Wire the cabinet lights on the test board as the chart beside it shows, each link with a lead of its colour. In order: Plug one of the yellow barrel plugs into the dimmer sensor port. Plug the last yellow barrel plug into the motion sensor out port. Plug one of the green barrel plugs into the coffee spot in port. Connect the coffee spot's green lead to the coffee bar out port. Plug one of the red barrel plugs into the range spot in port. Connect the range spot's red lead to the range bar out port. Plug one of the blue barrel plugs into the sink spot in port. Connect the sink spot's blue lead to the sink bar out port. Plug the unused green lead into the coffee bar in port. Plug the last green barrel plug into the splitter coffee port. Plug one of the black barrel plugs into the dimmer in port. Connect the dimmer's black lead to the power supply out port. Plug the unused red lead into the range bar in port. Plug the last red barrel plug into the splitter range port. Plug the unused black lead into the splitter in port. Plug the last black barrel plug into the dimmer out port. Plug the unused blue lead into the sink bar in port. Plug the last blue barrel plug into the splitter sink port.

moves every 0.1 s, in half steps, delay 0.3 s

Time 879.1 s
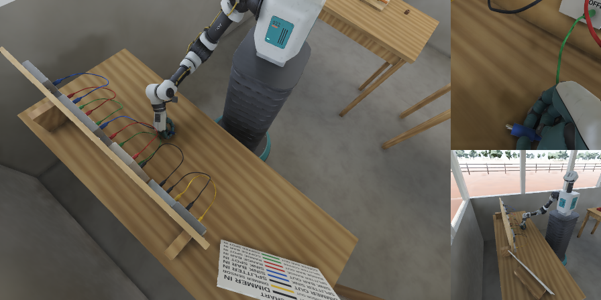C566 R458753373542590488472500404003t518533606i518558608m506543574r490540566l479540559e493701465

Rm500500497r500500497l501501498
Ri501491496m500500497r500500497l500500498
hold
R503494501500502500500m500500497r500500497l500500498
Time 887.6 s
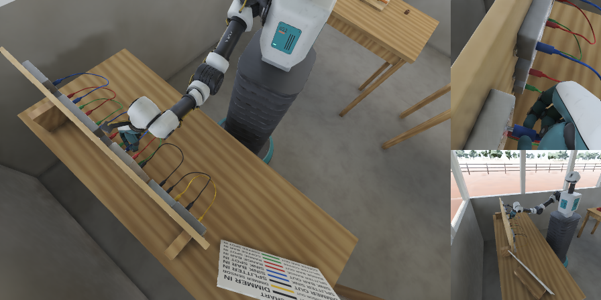C566 R433689325496587450433534565002t517534606i518557608m506545563r490543556l478542551e502665390

Ri501489493
hold
R501496497500500500500t504518490i504483489m500499501
R499496494502504499500t504523485i505479484
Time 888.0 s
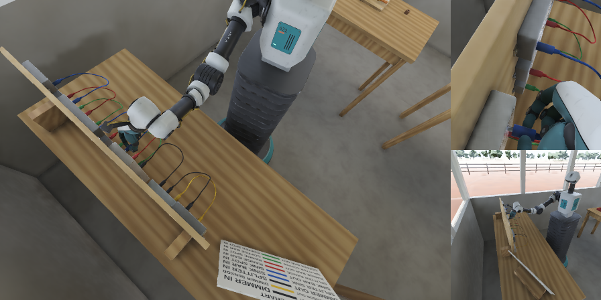C566 R433689324496587450433534566002t517534606i519557608m506546562r490543556l478542551e502665390

R497494490502508499500t504524485i505478484
R493494485503510498500
R491494485503510498500i505478483
R491494485502508499500m500501499
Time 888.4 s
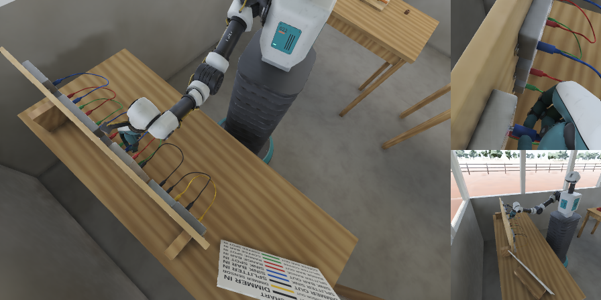C566 R433689324495587451434534567001t517535606i518557608m506545563r490543556l478542551e502662388

R493494485500506500500
hold
hold
R495496489498498501500
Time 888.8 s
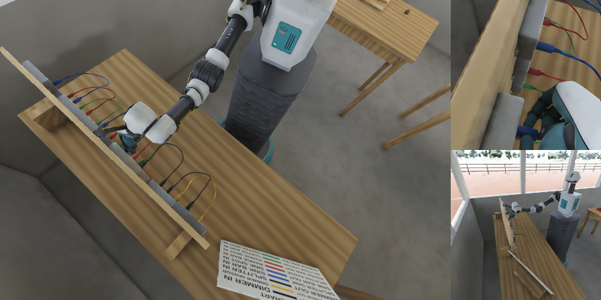C566 R432689323494588454440533572001t514536606i518558608m506545563r490543556l478542551e501656386

R498496492497494502500
R498496497495488503500
R501496502498486504500
R503494505498486504500
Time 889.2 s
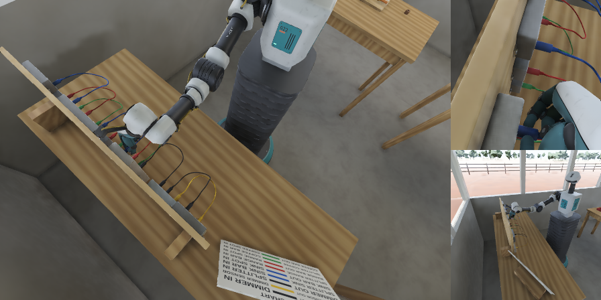C566 R432689323494588453440534572001t514536606i518558608m506546562r490543556l478542551e501657386

R504494507497490502500
R504494507498494501500
R504494507
Rt503522485i504479485r500500499
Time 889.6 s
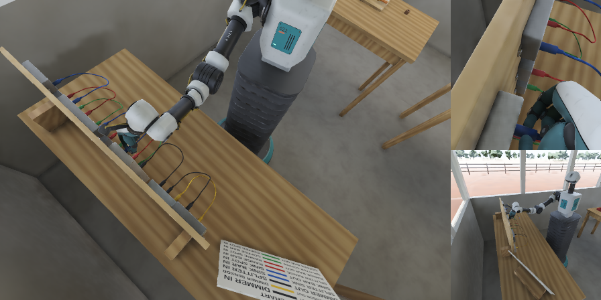C566 R432689323496587450432534565001t516535606i519557608m506546562r490543556l478542551e501664389

Ri505479485
Rt503524484i505478484
hold
R502494503t503524483i505478483
